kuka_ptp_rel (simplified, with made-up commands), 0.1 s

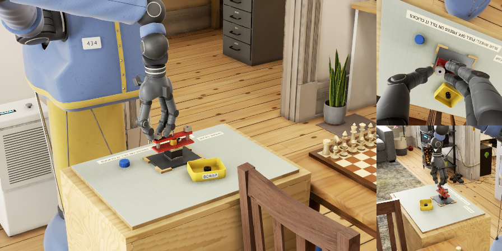R joints 120 25 -113 110 -73 22 63, 705 -57 121, 0 -1 -100, -34 94 -1, 25, tips 0 -24 177, 15 23 178, -15 23 178. Torso joints 525. Camera 2249 -754 894, -81 42 -41, 47 88 -1

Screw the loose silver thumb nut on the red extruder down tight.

PTP_REL {A1 0.54, A2 -0.37, A3 -0.73, A4 -0.11, A5 0.54, A6 0.43, A7 -9.93}
